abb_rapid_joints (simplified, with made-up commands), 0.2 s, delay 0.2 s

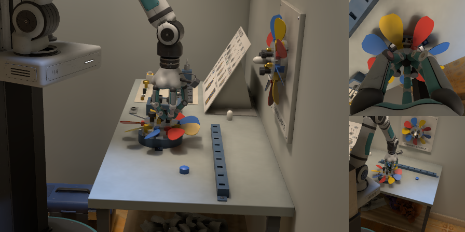R joints -12 24 123 0 33 168, 483 90 96, 0 0 -100, -92 -40 0, 18, tips 0 -17 146, 15 -5 146, 11 12 146, -9 15 146, -18 -5 147. Torso joints 633. Camera 1183 -1358 614, -40 86 -31, 90 43 3
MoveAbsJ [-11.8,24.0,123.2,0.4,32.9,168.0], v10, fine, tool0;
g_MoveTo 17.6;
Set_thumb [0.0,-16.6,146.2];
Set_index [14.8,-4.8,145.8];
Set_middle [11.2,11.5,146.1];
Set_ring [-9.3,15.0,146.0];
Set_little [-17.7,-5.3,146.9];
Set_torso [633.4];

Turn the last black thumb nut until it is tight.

MoveAbsJ [-12.0,23.3,123.3,0.1,33.7,142.6], v20, fine, tool0;
g_MoveTo 20.7;
Set_thumb [0.0,-18.3,145.6];
Set_index [16.3,-5.3,145.3];
Set_middle [11.8,13.0,146.5];
Set_ring [-10.1,17.1,145.4];
Set_little [-19.9,-6.0,146.3];
